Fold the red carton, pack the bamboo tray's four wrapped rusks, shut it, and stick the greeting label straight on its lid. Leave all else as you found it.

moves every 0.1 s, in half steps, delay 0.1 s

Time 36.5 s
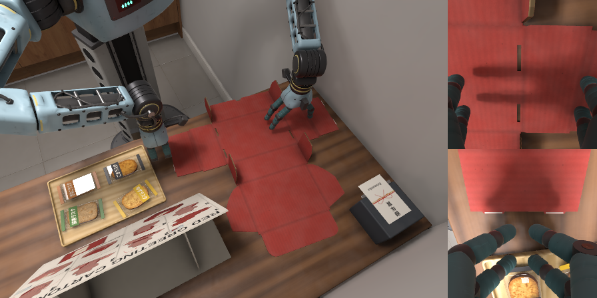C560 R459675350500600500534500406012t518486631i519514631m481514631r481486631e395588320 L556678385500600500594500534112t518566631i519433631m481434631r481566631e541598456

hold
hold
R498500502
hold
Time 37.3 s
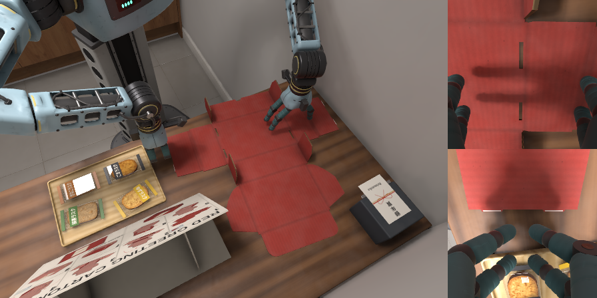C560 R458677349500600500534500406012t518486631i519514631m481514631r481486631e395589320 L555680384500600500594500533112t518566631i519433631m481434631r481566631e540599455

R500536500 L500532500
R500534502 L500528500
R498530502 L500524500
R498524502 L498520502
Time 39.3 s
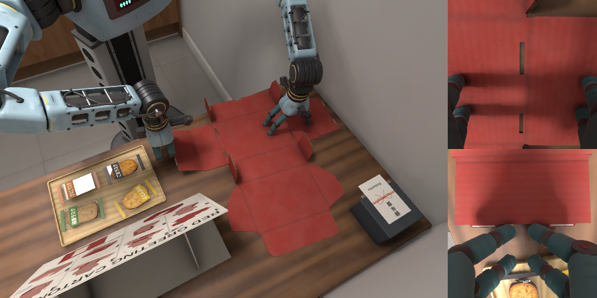C560 R463674351500600500532500405011t518486631i519513631m481513631r481486631e401588320 L555685383500600500594500533112t519567631i519434631m481434631r481567631e538603453

R541470514500498500500
R543476516t501500500 Lt500495502
R543482516
R535490513i500502500 Li500502501
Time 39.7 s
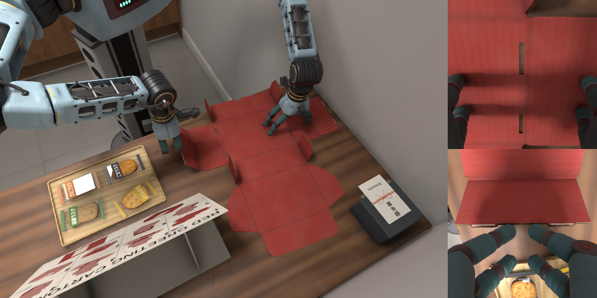C560 R468669353500600500532500405011t518486631i519514631m481513631r481486631e406586320 L555685383500600499594500533112t519567631i519433631m481434631r481567631e538603453

Ri500502500 Lm500500501r500494503
R504508500i500501501 Lt500495502
R486518495 L498518502t500495502m500501501r500494503
R470528489 L500520502t500495502
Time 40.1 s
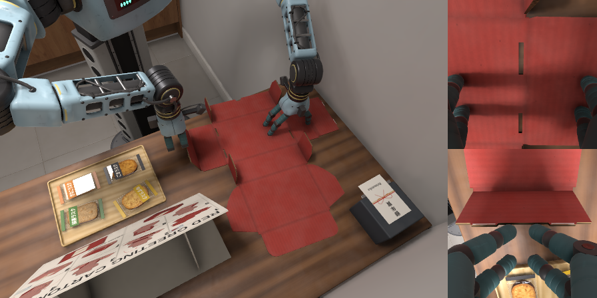C560 R469668354500600500533500406011t518487631i519514630m481513631r481486631e407586320 L556685383500600499594500533112t518566631i519433631m481433631r481567631e539603453

R461538487t501499501 Lr500494502
R463548487 Li500503502
R468550489 Lr500494502
R470536489i500501502 Lm500502500
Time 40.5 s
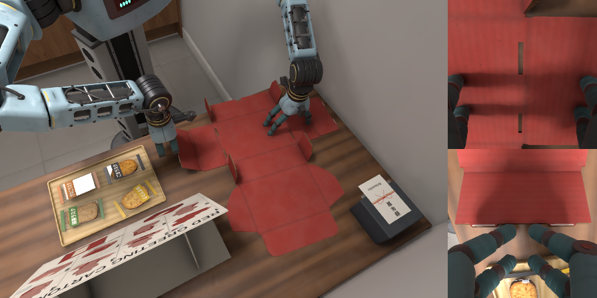C560 R463674351500600500533500406011t518486631i519514631m481513631r481486631e401589320 L556685383500600499594500533112t519566631i519433631m481433631r481566631e539603453

R472514491t501498501
R482480493i500501500 Li500504501
R494454498t499500500i500499499e480478501 L498520504m500503501e498510496
R502458500 Li500505501r500494501e498506496
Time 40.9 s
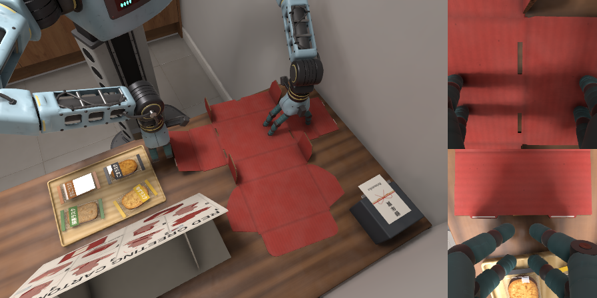C560 R459675350500600500533500406014t519485632i519515632m481513631r481486631e397589320 L556685383501600500594500533112t519566631i519432631m481433630r481566631e539603453

R504474502 Li500506502
Lm500504501
hold
Lm500504502r500495502
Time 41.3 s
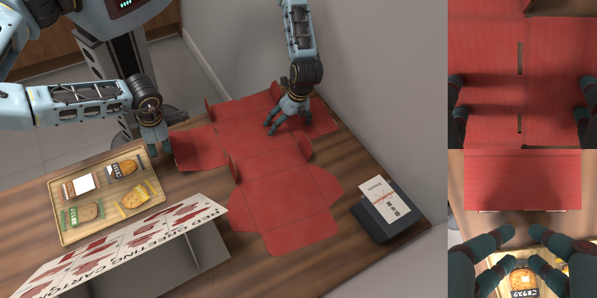C560 R459670350500600500533500406012t518485632i519514631m481513631r481486631e396587320 L556685383500600500594500533112t519566631i519433630m481433630r481566631e539602453

Lm500504502
Li500507503
Lt500496502
R504500502 Lm500505503
R506500502 Li500507503r500495503
Li500507503m500505502
Li500507503
Lt500496501i500507502
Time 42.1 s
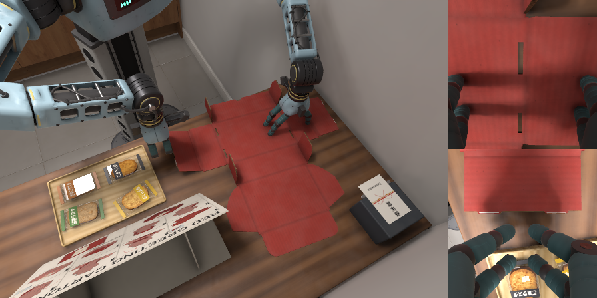C560 R460670350500600500533500406012t518485632i519514631m481513631r481486631e396587320 L556685383500600500594500533112t519566631i519433631m481433631r481566631e539602453

hold
Li500507502r500494502
R506496506t500495500i500506500m500507501r500494501
R515484515 Lm500505502
R529466529m500505500r500495500 Li500508503
R546446544 Lr500494502
